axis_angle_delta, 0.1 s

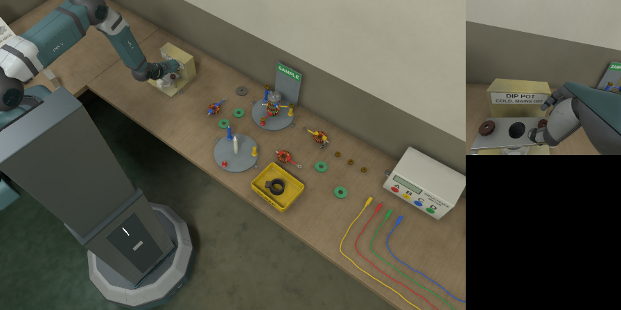R 205 -588 112, 46 -24 -85, -38 -92 5, 27, tips 15 18 124, 15 76 125, 6 44 74. Base. Camera -831 28 1279, 39 -35 -85, -73 -68 -5

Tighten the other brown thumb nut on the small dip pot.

position: 1.4 0.1 0.0; rotation: 0.06 0.69 0.72 9.1; gripper: 2.7; thumb: 0.0 0.0 0.0; index: 0.1 0.0 0.0; middle: 0.0 -0.1 -0.1
